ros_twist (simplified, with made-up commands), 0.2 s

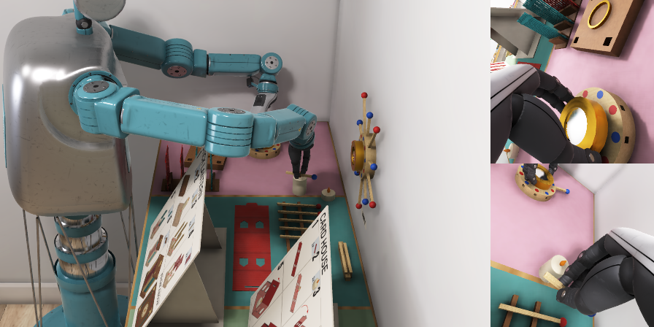R 559 -197 104, -3 -4 -100, 60 80 -5, 1, tips 15 40 124, 21 55 125, 4 56 125. L 569 101 39, 17 -19 -97, 72 69 -1, 62, tips 15 -8 124, 21 -85 125, 3 -84 125. Base. Camera -51 -1600 1067, 27 81 -52, 95 -31 1

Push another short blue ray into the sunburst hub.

right_twist: {linear: {x: 0.072, y: 0.216, z: -0.010}, angular: {x: 0.07, y: -0.07, z: -0.41}}
right_gripper: {position: 0.000}
right_thumb: {thumb_x: 0.000, thumb_y: 0.006, thumb_z: -0.001}
right_index: {index_x: 0.000, index_y: 0.000, index_z: 0.000}
right_middle: {middle_x: 0.002, middle_y: -0.006, middle_z: -0.003}
left_twist: {linear: {x: 0.000, y: 0.000, z: 0.000}, angular: {x: 0.00, y: 0.00, z: 0.00}}
left_gripper: {position: 0.048}
left_thumb: {thumb_x: 0.000, thumb_y: 0.000, thumb_z: 0.000}
left_index: {index_x: 0.000, index_y: 0.000, index_z: 0.000}
left_middle: {middle_x: 0.000, middle_y: 0.000, middle_z: 0.000}
cmd_vel: {linear: {x: 0.000, y: 0.000}, angular: {z: 0.00}}
